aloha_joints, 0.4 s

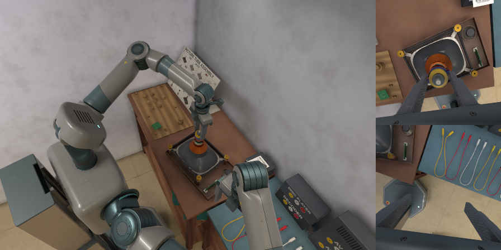R joints 123 76 -80 129 -55 116 -118, 348 -400 379, 0 0 -100, 0 -100 0, 128. L joints 114 15 -105 99 112 -79 64, 558 -1 250, 0 0 -100, -26 -97 0, 53. Torso joints 634. Base. Camera 54 -508 1144, 42 50 -76, 78 -63 2
[1.984, 0.263, -1.824, 1.724, 1.947, -1.385, 1.116, 0.41, 2.139, 1.323, -1.395, 2.252, -0.961, 2.016, -2.057, 1.00, 0.634, 0.000, 0.000, 0.000]

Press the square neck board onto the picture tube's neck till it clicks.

[2.034, 0.300, -1.782, 1.717, 1.999, -1.452, 1.085, 0.41, 2.140, 1.323, -1.395, 2.253, -0.960, 2.016, -2.056, 1.00, 0.634, 0.000, 0.000, 0.000]
